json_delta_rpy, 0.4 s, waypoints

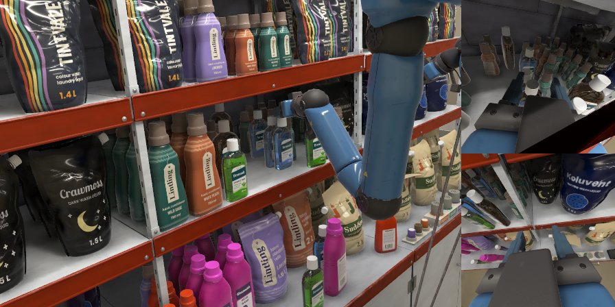R 545 -209 569, 72 35 -60, 44 -90 0, 57. L 594 222 546, 97 -6 -26, -6 -100 0, 56. Base. Camera -627 782 810, 92 -27 -28, -31 -95 -8

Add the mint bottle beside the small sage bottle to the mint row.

{"right": {"position": {"x": 0.6, "y": 0.1, "z": -0.2}}, "left": {"position": {"x": 108.1, "y": 68.7, "z": -5.7}, "rotation": {"roll": -0.2, "pitch": -4.4, "yaw": -20.3}}, "base": {"forward": 0.1, "left": -0.1, "turn_left": 0.0}}
